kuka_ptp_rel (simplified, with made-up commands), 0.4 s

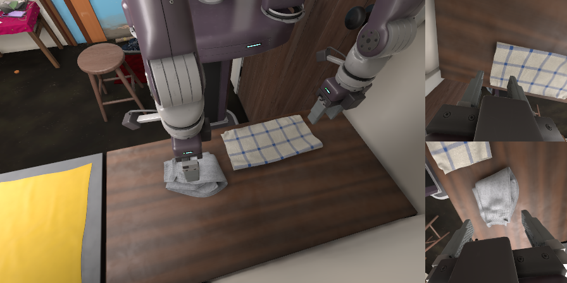R joints -3 26 14 112 0 28 -82, 418 -172 236, -1 0 -100, 100 -8 -1, 94. L joints 3 23 19 119 0 19 0, 375 204 214, 0 0 -100, 6 -100 0, 48. Torso joints 675. Base. Camera 626 -180 643, -49 14 -86, 25 97 2

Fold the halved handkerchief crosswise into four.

R: PTP_REL {A1 0.37, A2 5.73, A3 2.72, A4 -2.53, A5 -0.09, A6 -5.86, A7 -0.27}
L: PTP_REL {A1 2.85, A2 4.41, A3 5.21, A4 -3.15, A5 16.74, A6 -5.73, A7 -18.60}
